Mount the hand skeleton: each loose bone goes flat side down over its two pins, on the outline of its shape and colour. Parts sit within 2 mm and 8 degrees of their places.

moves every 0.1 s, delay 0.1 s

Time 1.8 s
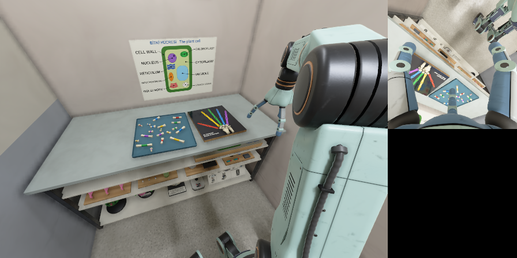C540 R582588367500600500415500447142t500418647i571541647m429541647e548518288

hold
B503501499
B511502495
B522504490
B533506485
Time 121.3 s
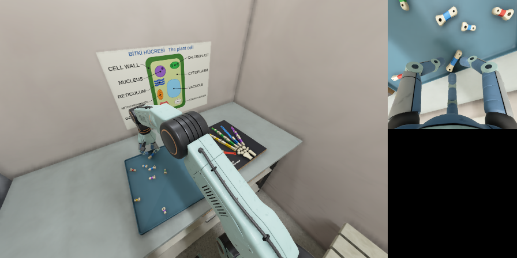C540 R440650378500600500410501543035t500475647i522513646m478513646e495560315

R496507500
hold
R501501500
hold
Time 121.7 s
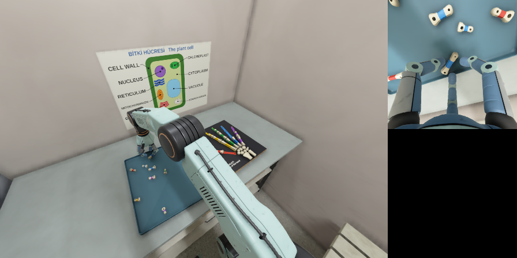C540 R438652378501600500409501541035t500475647i522513646m478513646e492564316

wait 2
R500502501t500504500i496498500m504498500
R499504501
R499506501t500501500i499499500m501500500
R499508501t500504499i496498499m504497499
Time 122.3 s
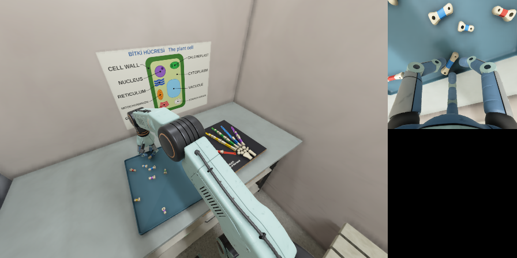C540 R438654378500600500409501541028t500478647i519511646m481511646e492565316

R499509501t500501500i501500500m500499500
R500509501t500504499i496498499m504497499
R500507500t500499501i500500501m500501501
R500505500
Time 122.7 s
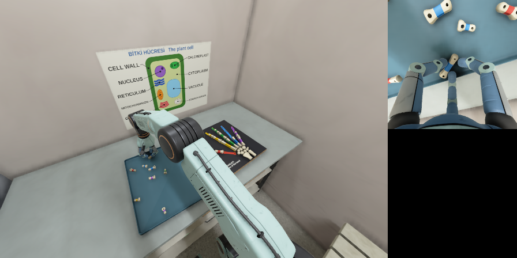C540 R438657379501600500409501541025t500480646i518510646m482510646e492567317

R500503500
Rt500499500
Rm499501500
Rm498501500
Rt500505500i496498500m504498500
Rm503498500
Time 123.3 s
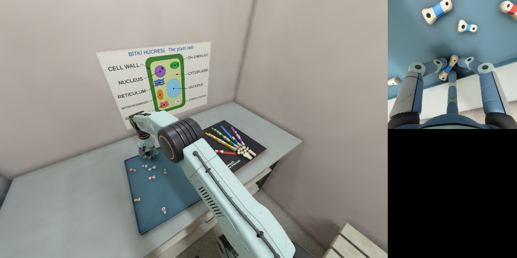C540 R438658379500600500409500541024t500480647i518510647m483510646e492567317

Rt500505500i495497500m504498500
Rt500501500i495497500m504497500
Rt500503499i498498499m502498499
Rt500506497i494496496m506496496
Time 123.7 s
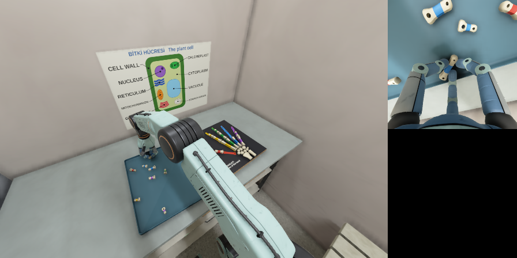C540 R438658379500600500409501541016t500483647i513508647m487508647e492567317

hold
Rt500507497i494496497m506496497
hold
R499497500
R500494500
R500490500
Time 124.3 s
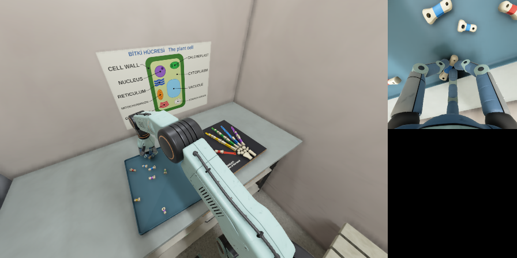C540 R438657379501600500409501541010t500484646i509507645m491507645e492566317

R500488500
R500491500
hold
hold
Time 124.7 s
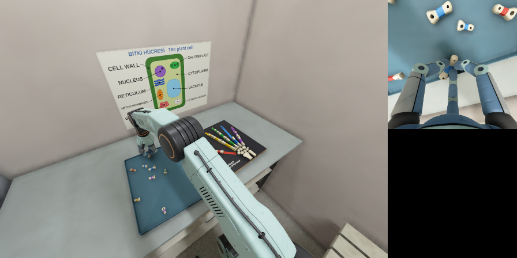C540 R438654379501600500409501541010t500484646i509507645m491507645e492565316

hold
R506487502500503501500
R514475505500508501500
R528474510500515500500
R539480514500521500500
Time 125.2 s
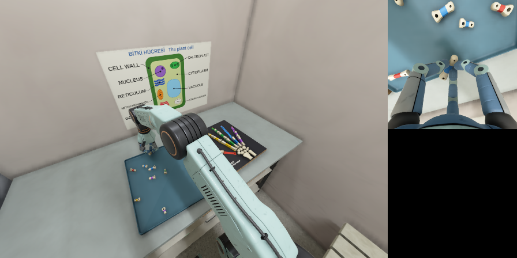C540 R442647380500600500413500549010t500484646i509507645m491507645e497559316

R550487518500527500500
R555492520500530500500
R559496521500532500500
R559499521500532500500
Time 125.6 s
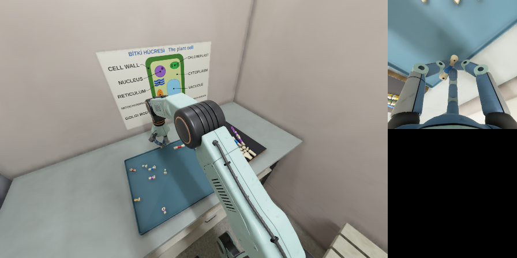C540 R464642388499600500440499580010t500484646i509507645m491507645e509550317

R558500521499532499500
R557500522500532499500
R558501522500532499500
R558501521500531500500
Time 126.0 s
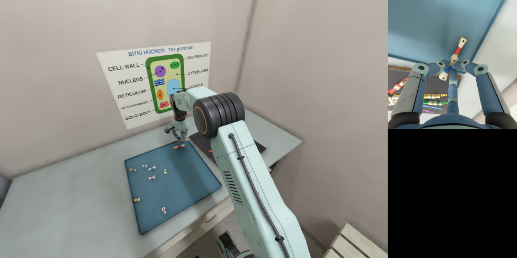C540 R490642397500600500485500599010t500484646i509507645m491507645e519548321

R558500521500531500500
R557500521500531499500
R558500521500532499500
R557500521501531499500
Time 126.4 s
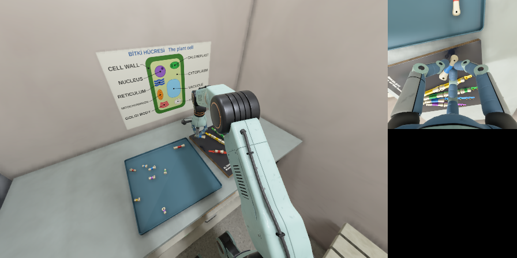C540 R515642407500600500532500595010t500484646i509507645m491507645e530550326

R558503521501531499500
R557505521500532500500
R556506521500531500500
R554507520500529499500
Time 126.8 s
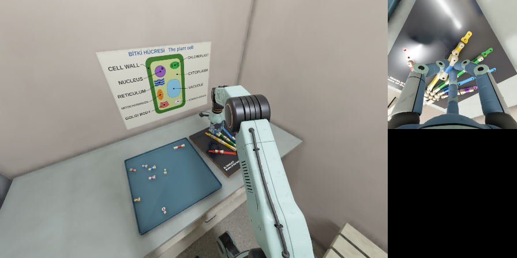C540 R538643415500600500569500573010t500484646i509507645m491507645e539555331

R546508517500525499500
R535509513501519499500
R523509509501513499500
R514508505501508500500
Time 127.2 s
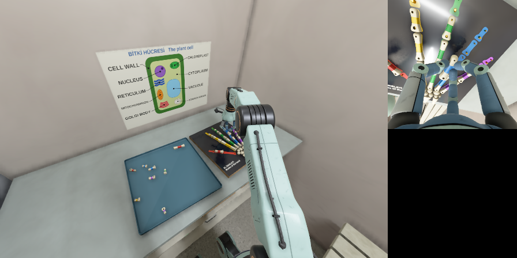C540 R559647422501600500592499540010t500484646i509507645m491507645e550568338

R507507502
R502504501500501499500
hold
hold
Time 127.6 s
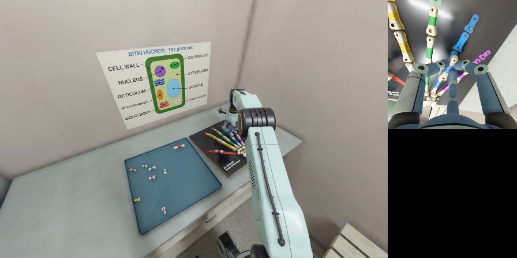C540 R562649423501600500594499535010t500484646i509507645m491507645e551569338

hold
R500503500
R501506501
R501507501
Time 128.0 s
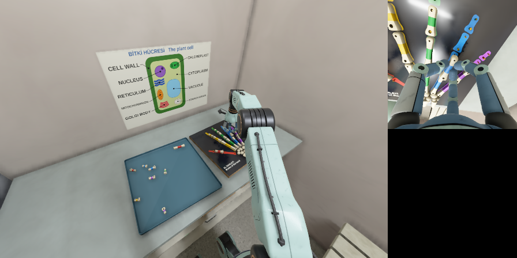C540 R562650423501600500594499535010t500484646i509507645m491507645e551570339

R500506501
R500506500
R500505500
R500506500
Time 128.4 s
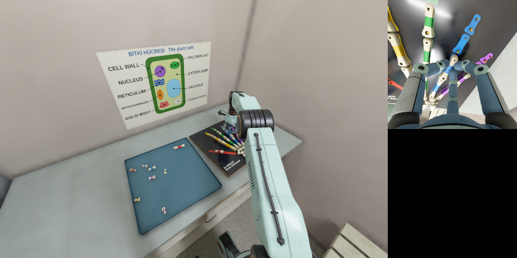C540 R562653424501600500594499535009t500485646i509507645m491507645e551571339

R500505500
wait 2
Rt500504498i500498499m500498499
R500501500t500497500i507502501m493502501
Rt500488500i515506502m485506502
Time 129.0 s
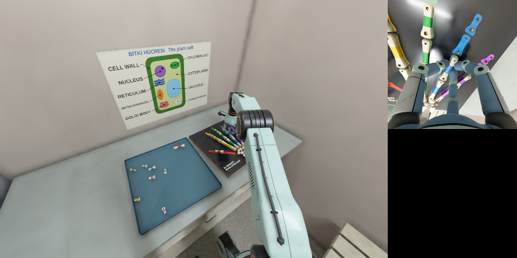C540 R562654424501600500594499535011t500484646i510508644m490508644e551572339

R501500500t500486500i516507502m484507502
Rt500487500i513506501m487506501
R501499501t500490501i506503501m494503501
R501497501t500497500
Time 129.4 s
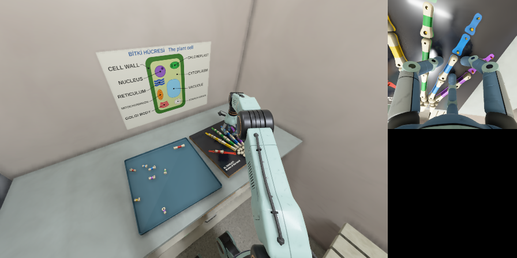C540 R563653424501600500594499535044t500469646i525514646m475515646e551572339

R500494500t500501500i501501500
R500489500
R499486499
R494485498500502500500
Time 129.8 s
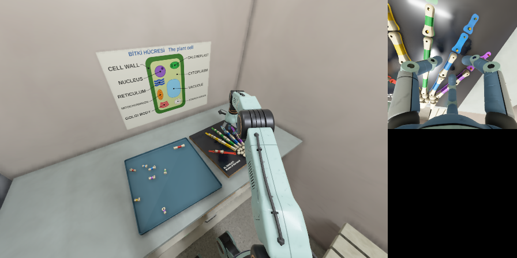C540 R563650424501600500594499535045t500469646i526515647m474515647e551571339

R487486495500506500500
R475489491500511500500
R463490487500516500500
R454493483500521500500
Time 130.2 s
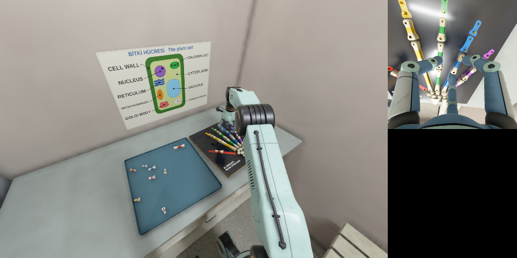C540 R554645421502600500597499523045t500470646i526515647m474515647e548565337

R447496481500524501500
R445498480500525501500
R446499480500524501500
R445500480500524501500
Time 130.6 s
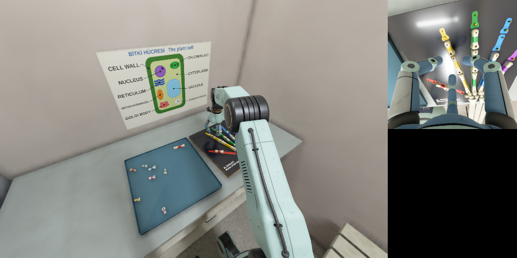C540 R531643413501600500599499487045t500470646i526515647m474515647e537555330

R446500481500525501500
R445503480500525501500
R445505480500525501500
R447508481500524501500
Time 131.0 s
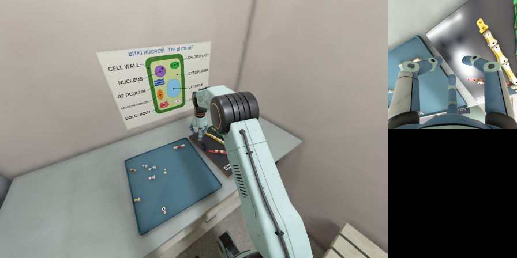C540 R507644404500600500588500452045t500470646i526515647m474515647e526550325

R450509482500523501500
R456510484500520500500
R467511488500515500500
R478512492500511501500
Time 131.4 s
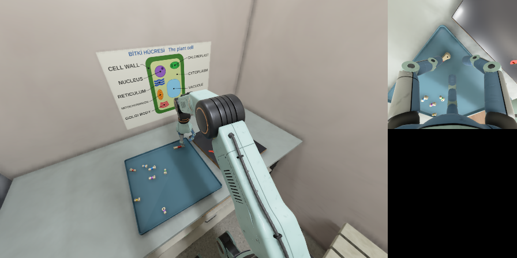C540 R485648396501600500566500425045t500470646i526515647m474515647e515551322

R486512495500507501500
R494508498
R498504499
hold
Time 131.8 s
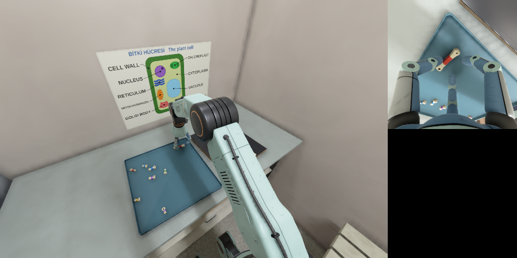C540 R481652395500600500561500421045t500470646i526515647m474515647e513553322

hold
hold
R502502502t500501500i498499499m503498499
R504504502499501500500t500504499i494496498m507496498
R504506502t500501500i499499500m502499499
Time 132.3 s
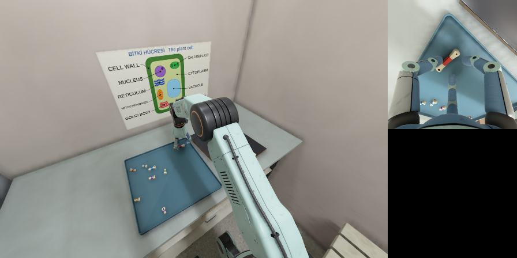C540 R482653395500600500561500421040t500471646i524514646m477513646e513554323

R503508502500501500500t500504499i495497499m505497498
R502510501t500500501i500500501m501500500
R501510500t500503499i496498499m505498499
R500508500t500500501i499500500m500500501
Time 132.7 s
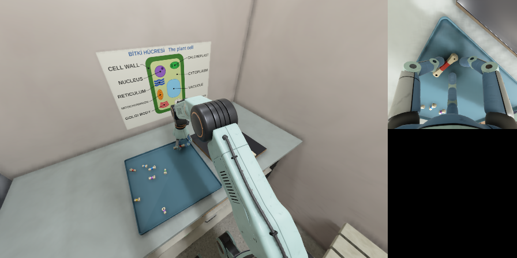C540 R483657396500600500560500420034t500473646i522512646m480512645e513555324

R500505500i502501501m497502502
R500503500
Rm497502501
Rt500499500m497502500
Rm496502501
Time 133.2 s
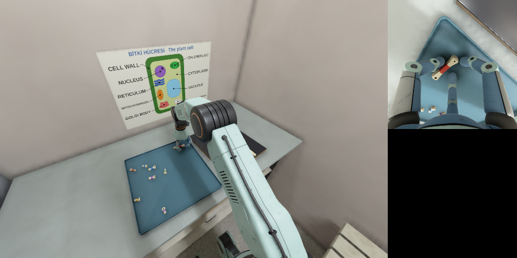C540 R483658396500600500560500420036t500474646i522513646m478513646e513556324

Rt500505501i496498501m504497501
R500501500t500511500i491495500m509494500
Rt500512500i490494500m510494500
Rt500503499i497498499m503498499
R500501500t500504498i495497497m505497497
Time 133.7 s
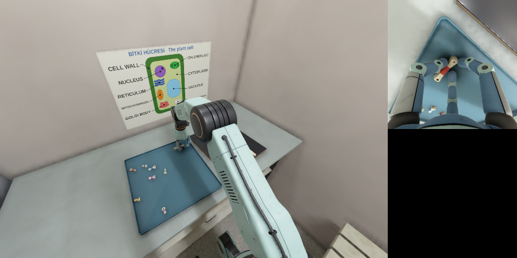C540 R483658396500600500560500420019t500483647i516510647m486508647e513556324

Rt500505497i493495496m506497496
hold
Rt500504499i496496499m501499500
Ri497496498m499500501
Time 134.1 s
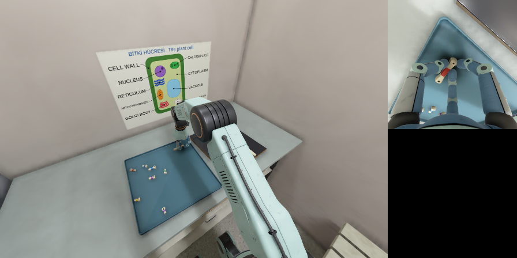C540 R483658396500600500560500420015t500483646i514510646m490506643e513556324

Rt500504498m498500501
Ri497495498
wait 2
R500497500
R500493500
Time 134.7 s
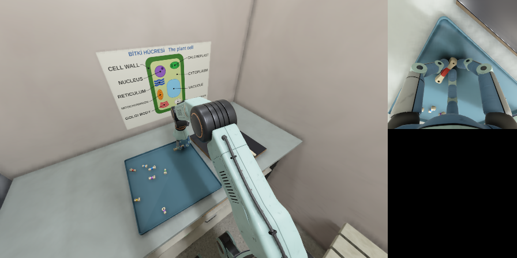C540 R483658396500600500560500420016t500483646i515509646m489507644e513556324

R500489500
R500488500
R500492500
hold
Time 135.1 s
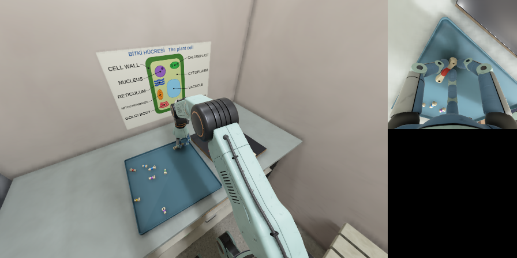C540 R483654396500600500560500420016t500483646i515509646m489507644e514554323

R500500500
hold
R500498500500499500500i497494498m500499500
R504489499500496500500
R508480499500491500500
R516480497500484500500
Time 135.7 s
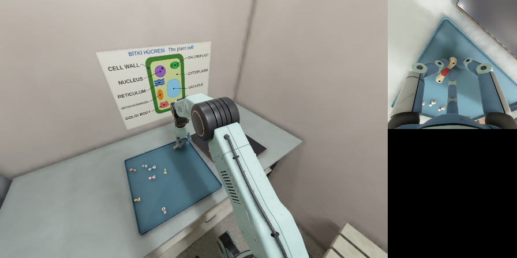C540 R484652395500600500562500422016t500483646i515509646m489507644e514553322

R524484496499476500500
R530489495499469499500
R533494494500465499500t500505498m501498499
R534497493500463499500i495494497
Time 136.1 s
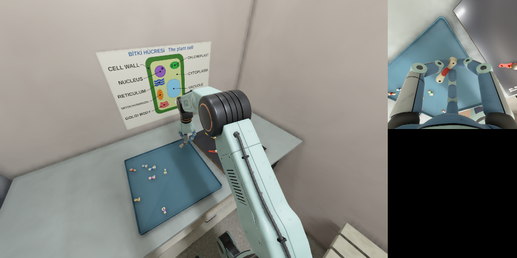C540 R493644394500600499585500447016t500483646i515509646m489507644e519546319

R535499493499463499500t500506498i494493497m502497499
R535500493499463499500m502498499
R535500493500463499500
R535499494500463499500
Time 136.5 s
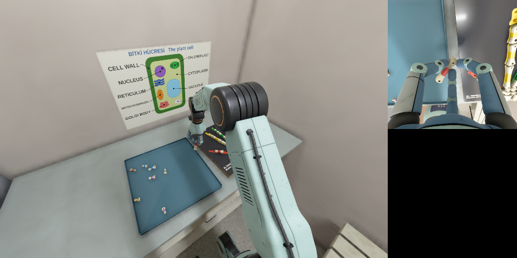C540 R511644390501600499600499508015t500483646i515508646m490505644e527539315

R534500493499464499500
R534500493500463499500
R535501493500463499500
R534501494500464499500
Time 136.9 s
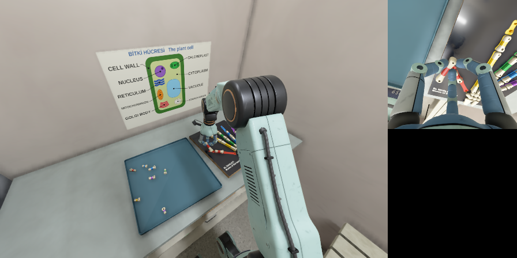C540 R526644387502600501580498560015t500483646i515508646m490505644e533535313

R534503494500463499500
R534504494500464499500t500507497i495493496m500499499
R534505493500465499500
R528506494500470499500
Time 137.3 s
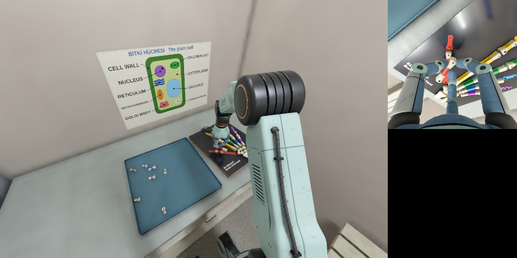C540 R541645384502600502538497593015t500483646i515508646m490506644e538533311

R522506496500476499500
R514506498500484499500
R509506499500491500500t500506498i496495498m498499501
R504505499500496500500t500505498i497496498m497500501
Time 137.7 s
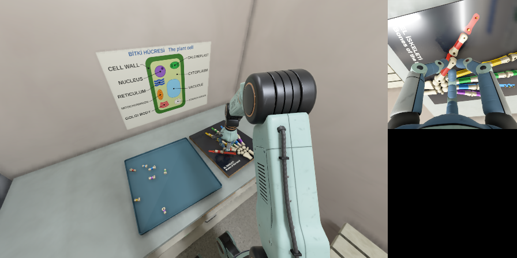C540 R549648383502600503507497600015t500483646i515508646m490506643e541533312

R501503499
hold
R500501500
hold
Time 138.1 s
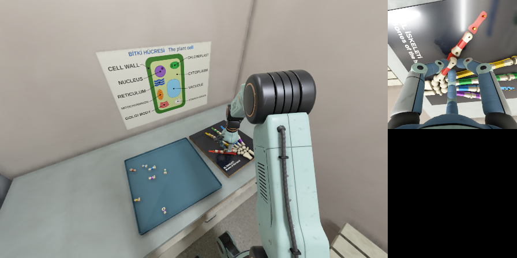C540 R550649382502600503505497600016t500483646i515508646m487506644e541533312

hold
hold
R499501500500502497500
R499503499499504495500
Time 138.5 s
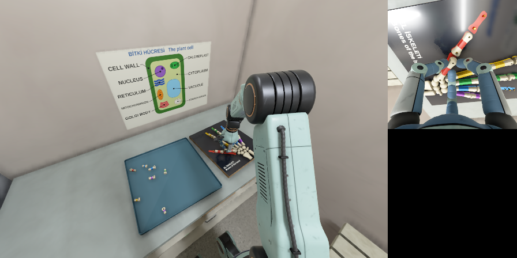C540 R550649382502600503506497600017t500483646i515508646m487506644e541533312

R499505500m501499500
R500506500500501499500
R500506500
R500506500
